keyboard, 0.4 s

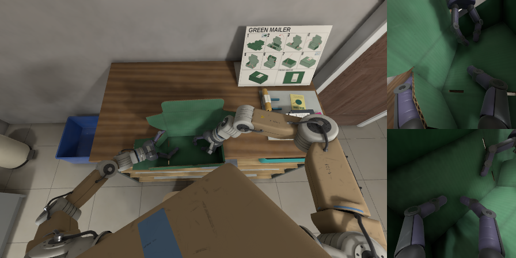R 36 788 275, -47 88 -3, -79 -40 46, 26, tips 0 -17 142, 0 25 146. L -93 779 297, 86 22 47, 33 48 -82, 77, tips 0 40 146, 0 -54 146. Base. Camera 810, 0 91 42, 100 0 0

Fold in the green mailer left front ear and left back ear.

R> w1 z19 thumb 0 -7 2 L> a1 r7 k1 z6 thumb 0 1 0 index 0 -1 0
